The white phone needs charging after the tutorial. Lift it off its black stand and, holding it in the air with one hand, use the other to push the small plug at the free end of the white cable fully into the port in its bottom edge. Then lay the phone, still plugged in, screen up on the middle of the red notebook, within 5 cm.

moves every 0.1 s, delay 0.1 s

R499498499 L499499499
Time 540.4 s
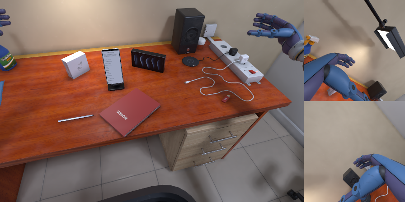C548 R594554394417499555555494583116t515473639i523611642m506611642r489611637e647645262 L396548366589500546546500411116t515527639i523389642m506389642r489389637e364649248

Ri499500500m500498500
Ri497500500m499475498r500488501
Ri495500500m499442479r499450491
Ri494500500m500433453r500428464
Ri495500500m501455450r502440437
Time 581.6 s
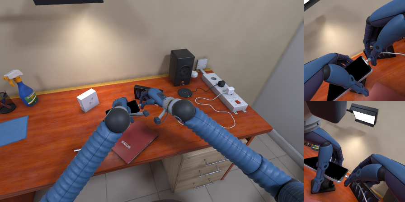C542 R489630394443574536461438568002t517526645i514550643m507537566r491536559e626652301 L473639386514589542539534414065t514499646i523415642m505423643r489420637e401666269

R495497498502498496500t498508500i502489495
R495497498501498497500t499510500i503487495r500500499
Rt499512500i503486494
Rt500513500i503484493
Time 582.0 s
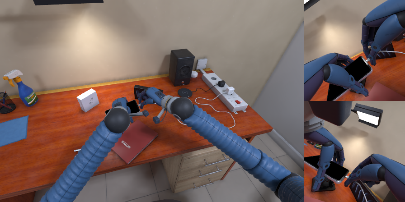C542 R488629394446577535456439566002t516526645i515550643m506537566r491536558e627649305 L473639386514589543539534415065t513499646i523415642m505423643r489420637e401666269

R498499498t500515499i502482491 Lt504473502
Re496505498
hold
hold
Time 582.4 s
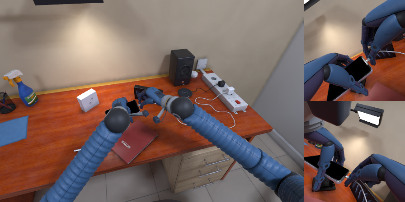C542 R488630394446577535456439566002t516527644i514550643m506537566r491536558e626650305 L473639386515589543539534415064t513498647i523415642m505423643r489420637e401666269

R498499498500501501500t501520499i504478489
R497499497500503503500t502533496i507468482m500499501r500500501
R496500496500503503500t502540494i507463477 Lt505474501
R496500495500503503500t503540493i505462475m501500500
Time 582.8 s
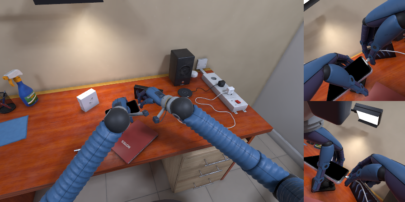C542 R488629393445576536459438567000t515528645i516550643m506537566r491536558e624653302 L473639386515589543539534415064t513498646i523415642m505423643r489420637e401666268

R496499496r500500499
R495500496 Lt505472503i498524497m500503499r500504500
R494500496500501500500
R493500495
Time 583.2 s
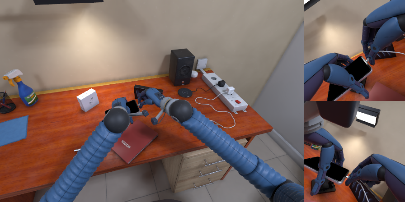C542 R487629393445575538461437568000t515529644i515550643m507537566r491536558e622655301 L473639386515589543539534415069t513502645i522415642m505423642r489420638e401666268

R492499495
R492500495500500500500 Lt506473502r501505499
R492500495t506538494i508462476e489508496
R492500495500500500500e485511494
